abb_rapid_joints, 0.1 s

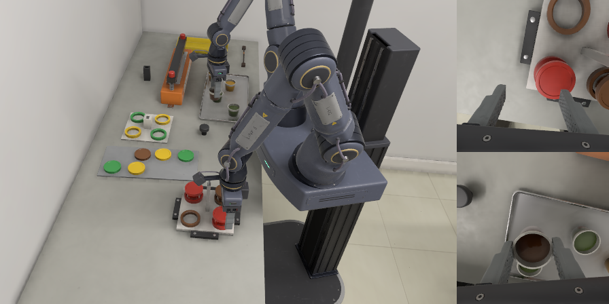R joints 71 14 34 135 -50 31 4, 244 -374 113, 0 0 -100, 1 -100 0, 47. L joints -4 33 -8 130 -45 22 30, 336 207 84, 0 0 -100, -18 -98 0, 66. Torso joints 572. Base. Camera 587 934 962, -23 -73 -65, -97 24 8
T_ROB_R: MoveAbsJ [71.4,13.8,33.8,134.6,-50.4,30.6,3.7], vmax, fine, tool0;
T_ROB_R: g_MoveTo 46.7;
T_ROB_L: MoveAbsJ [-4.3,32.6,-7.8,130.2,-44.7,22.5,29.8], vmax, fine, tool0;
T_ROB_L: g_MoveTo 66.2;
Set_torso [572.3];
Set_base [0.0,0.0,0.0];

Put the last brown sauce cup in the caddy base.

T_ROB_R: MoveAbsJ [58.4,17.3,33.7,135.8,-55.7,33.4,21.5], vmax, fine, tool0;
T_ROB_R: g_MoveTo 44.8;
T_ROB_L: MoveAbsJ [-3.2,31.5,-8.5,130.6,-44.0,22.4,29.9], vmax, fine, tool0;
